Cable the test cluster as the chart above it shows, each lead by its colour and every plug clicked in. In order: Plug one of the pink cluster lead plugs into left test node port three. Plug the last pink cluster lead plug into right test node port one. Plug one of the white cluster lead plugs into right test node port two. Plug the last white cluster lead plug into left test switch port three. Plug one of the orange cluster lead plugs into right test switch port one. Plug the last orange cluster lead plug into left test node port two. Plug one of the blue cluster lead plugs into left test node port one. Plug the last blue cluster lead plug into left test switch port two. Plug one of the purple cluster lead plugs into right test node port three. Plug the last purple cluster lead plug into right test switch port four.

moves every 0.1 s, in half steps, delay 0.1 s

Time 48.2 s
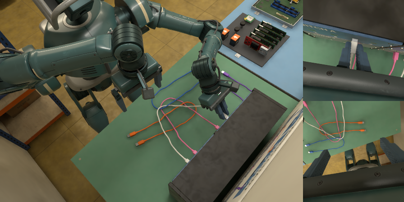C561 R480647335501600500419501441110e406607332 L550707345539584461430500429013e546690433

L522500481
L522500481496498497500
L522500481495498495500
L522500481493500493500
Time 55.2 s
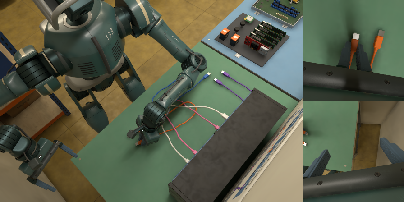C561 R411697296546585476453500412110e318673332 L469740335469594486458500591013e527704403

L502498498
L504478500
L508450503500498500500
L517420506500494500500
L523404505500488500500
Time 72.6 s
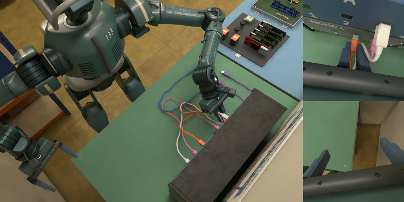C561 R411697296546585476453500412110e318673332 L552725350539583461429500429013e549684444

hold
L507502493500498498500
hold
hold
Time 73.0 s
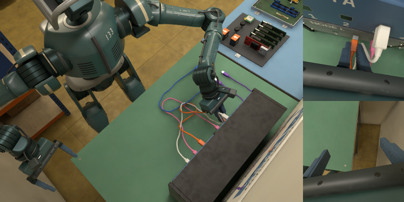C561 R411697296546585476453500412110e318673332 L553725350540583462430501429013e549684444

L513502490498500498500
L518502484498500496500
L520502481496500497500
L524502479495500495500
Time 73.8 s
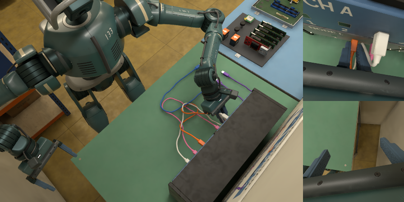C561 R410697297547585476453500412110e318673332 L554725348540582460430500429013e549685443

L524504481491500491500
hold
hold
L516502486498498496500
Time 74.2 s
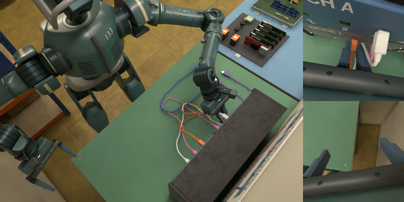C561 R410697296547585476453500412110e318673332 L554725348541581459429500429013e549685443

L509502493500498498500
L504502498500500500500
L500500502500500500500
L498500502
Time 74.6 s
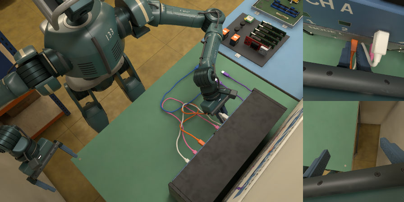C561 R411697296546585476453500412110e318673332 L554725348541582460429501429013e549685443

hold
hold
L498500502502498502521
hold
hold
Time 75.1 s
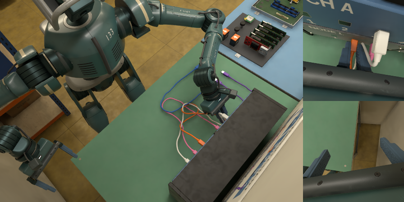C561 R411697296546585476453500412110e318673332 L554725349541582460430501429019e549685443

L502502500500500500500
hold
L500502498
L495492505
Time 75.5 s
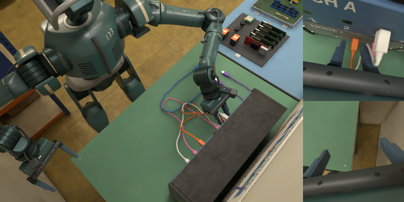C561 R411697296546585476453500412110e318673332 L554725349541582460430500429034e549684444

L482472516
L469444528
L459420539
L452408548500498498500e506462515
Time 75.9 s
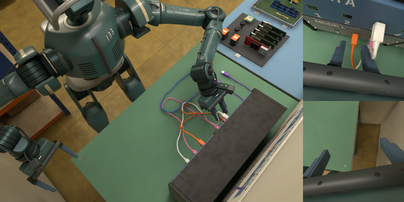C561 R411697296546585476453500412110e318673332 L550720352541582461430501429034e549683445

L450402555500494498500e508456515
L458430554500486502500
L478470547500472504500
L493498541502462504500
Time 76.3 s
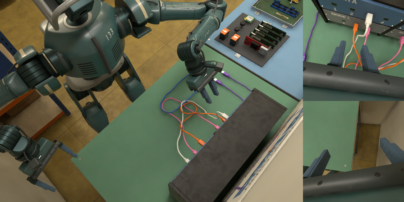C561 R411697296546585476453500412110e318673332 L541702363543582462433501426034e551675448

L499512536502460502500
L500518532502460502500e500496486
L502522532502460504500e501486490
L502518532502460504500e503478496
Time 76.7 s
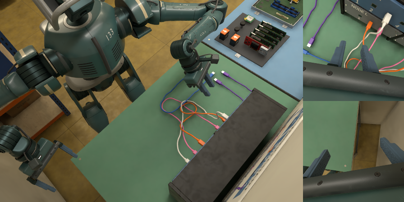C561 R411697296546585476453500412110e318673332 L540703371550583476457500410034e551675446

L502518534500460504500e502474498
L500518532500460502500e504472500
L500520532500460502500e501472496
L500518532500462504500e500474496
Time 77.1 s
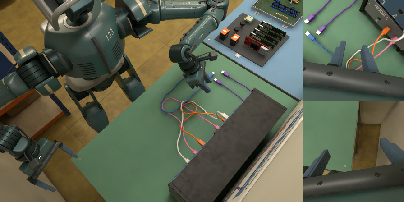C561 R411697296546585476453500412110e318674332 L540707378553584492485500401034e551670445

L500518532500462504500e502478498
Re496496502 L500518532500460502500e500476500
Re502506498 L498518532500460502500e502476500
L498518532499460504500e499476504
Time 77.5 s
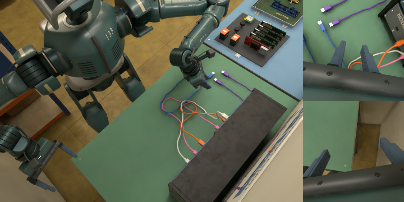C561 R411697296546585476453500412110e318673332 L540711385552585507514500401034e551664444

L498518531499460504500e499474504
L498518531498460502500e499474504
L496518531498462502500e496478502
L498518531498462502500e499494510
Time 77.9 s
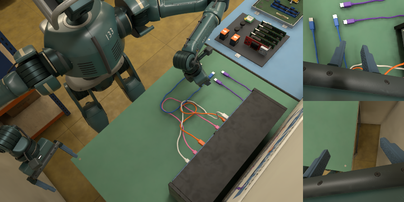C561 R411697296546585476453500412110e318674332 L539715391546587521542500409034e551659445

L498520531498460502500e499504510
L500528532498462502500
L504536532500466502500
L510540529500472502500
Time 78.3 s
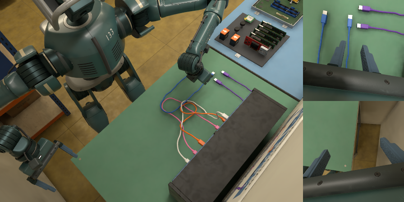C561 R411697296546585476453500412110e318674332 L539720398537587532566499425034e551659448

L511538521500482500500
L508528513500490500500
hold
hold
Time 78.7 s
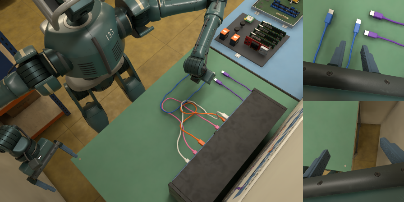C561 R411697296546585476453500412110e318674332 L541727403531588537576500436034e551663451

hold
hold
L511510511500502500500
L521522524500506500500
L529530535500508500500
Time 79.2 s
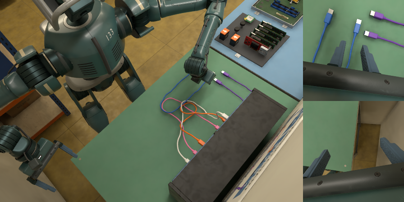C561 R411697296546585476453500412110e318674332 L543729404531588537576500435034e550664454

L531534534498508500500
L526536529
L519536520500502500500
L512528513
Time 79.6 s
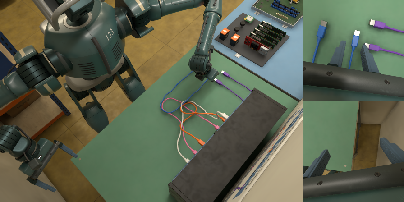C561 R411697296546585476453500412110e318674332 L548736411533588535573500432034e549667462

L507520509
L505516505
L505516505
hold
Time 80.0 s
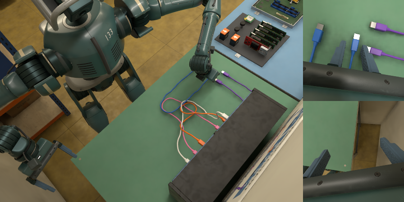C561 R411697296547585476453500412110e318674332 L549738412534588534572498431033e549667462

hold
L507502505502500504488
L507492505
L504492503502498502500
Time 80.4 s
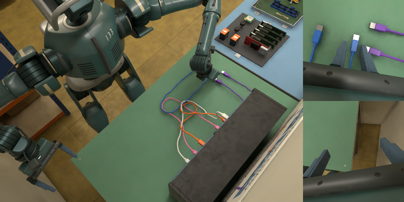C561 R411697296546585476453500412110e318674332 L550738412534588534572499431024e549667463

hold
L500504500
L500512500
L500514500e503496494
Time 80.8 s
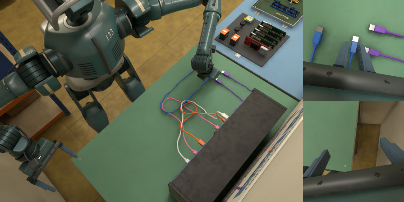C561 R411697296546585476453500412110e318674332 L550737413533588535573500431021e549667463

L500512498
L500508498
hold
hold
L498506500500500502479
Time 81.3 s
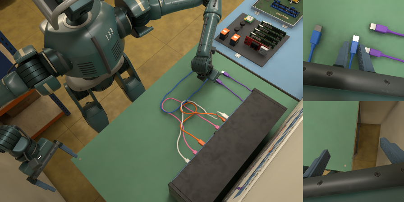C561 R411697296546585476453500412110e318674332 L550739412533587535573500431021e549666462

hold
hold
hold
L498502502
L494482499
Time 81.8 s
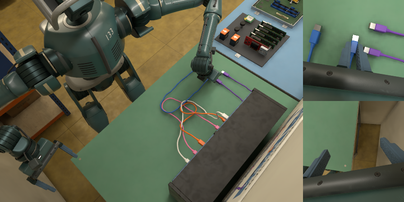C561 R411697296546585476453500412110e318674332 L550739412533587535573500431013e549667462

L489456493500502500500
L486424482500506500500
L487410473500512500500
L492428469500522500500
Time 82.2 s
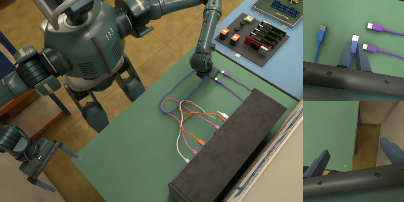C561 R411697296546585476453500412110e318674332 L548730410534588534572500430013e549664462

L498456468500532500500
L500478466502538500500e502482484
L502486466500538500500
L504490467500536500500
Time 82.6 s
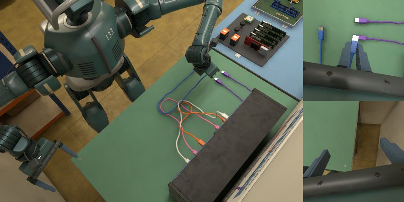C561 R411697296546585476453500412110e318674332 L547719402541588526552500415013e549660459

L504490467500538500500
L502492468500538500500
L500494468500538500500
L502496466498536498500
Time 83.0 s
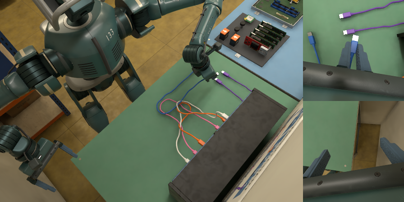C561 R411697296546585476453500412110e318674332 L548717396546588513527501404013e550659458

L502496468498536498500
L502498468500538500500
L500500468500538500500
L500502466500536500500
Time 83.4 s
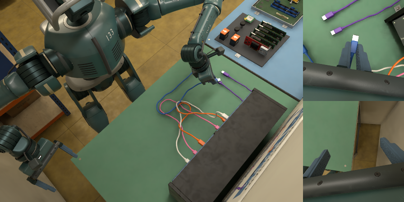C561 R411697296546585476453500412110e318674332 L548716389549587502503500400013e550659458

L500502466500536500500
L500504468500538500500e498496500
L500506468498538500500e499498506
L500508468498536500500e498500502
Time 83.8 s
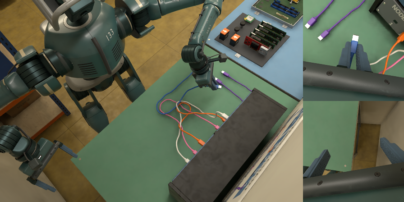C561 R411697296546585476453500412110e318674332 L548717382547587489476501403013e550659458

L500510468500536500500
L498508466500538500500
L500508466500538500500
L508514465498534500500
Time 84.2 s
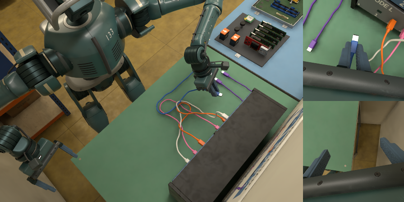C561 R411697296546585476453500412110e318674332 L548719374542587475447501415013e550660458

L515522460498530500500
L525526459500522500500
L533526460500514500500
L532518466
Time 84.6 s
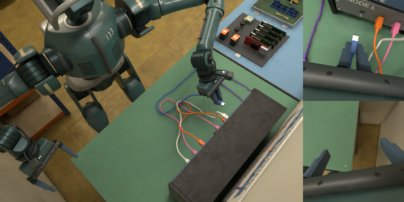C561 R411697296546585476453500412110e318674332 L552723366536587467431501427013e550662455

L525508475
L512500486500502498500
hold
L500500500500500500500
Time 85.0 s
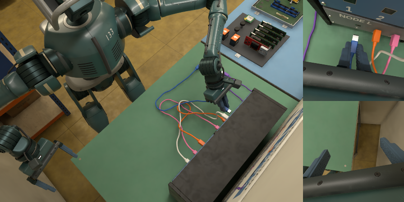C561 R411697296546585476453500412110e318674332 L556725361535587466430501429013e551662452

hold
L502500500
L507498495e499490494
L513498488
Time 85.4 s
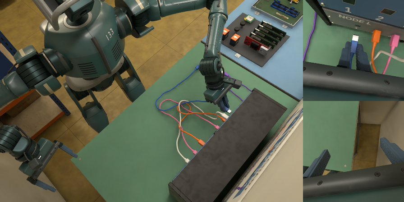C561 R411697296546585476453500412110e318674332 L557725361535587466430501429013e551661452

L514498486
L511498489500500502500
L509500493
L507500495
